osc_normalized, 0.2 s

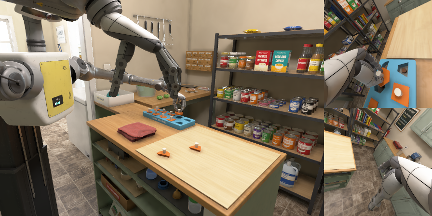R 532 -415 436, 0 0 -100, 100 0 0, 104, tips 9 -10 133, 25 112 135, 7 113 135, -11 113 131. L 679 522 107, 3 -1 -100, -100 8 -3, 8, tips 16 -37 134, 26 -61 136, 7 -60 135, -11 -47 60. Base. Camera 578 -809 515, -2 96 -28, 100 2 0

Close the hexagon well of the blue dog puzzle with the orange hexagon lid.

[0.000, 0.000, 0.000, 0.000, 0.000, 0.000, -1.00, 0.000, 0.000, 0.000, 0.000, 0.000, 0.000, 0.000, 0.000, 0.000, 0.000, 0.000, 0.000, 0.012, 0.144, -0.042, -0.004, -0.006, 0.219, 1.00, 0.000, 0.000, 0.000, 0.000, 0.000, 0.000, 0.000, 0.000, 0.000, 0.000, 0.000, 0.000, 0.000, 0.000, 0.000]
